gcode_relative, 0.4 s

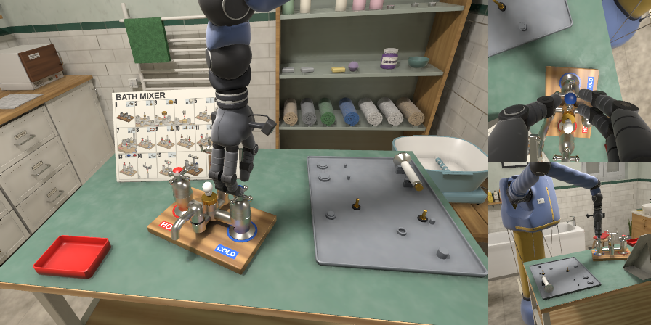R 706 -27 184, 1 0 -100, -60 80 0, 29, tips 0 -26 177, 15 25 178, -15 25 178. Base. Camera 228 146 552, 78 -31 -54, -40 -91 -6

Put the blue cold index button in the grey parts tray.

G91 G1 X0.1 Y-0.4 Z-8.7 A0.0 B0.0 C0.0 S28.3
